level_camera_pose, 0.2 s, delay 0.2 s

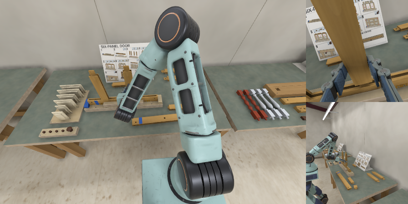R -144 547 520, -7 43 90, 100 0 8, 47. Base. Camera 728, 0 79 61, 100 0 0
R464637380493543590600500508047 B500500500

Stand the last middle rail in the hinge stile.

R464640380493542590600500508036
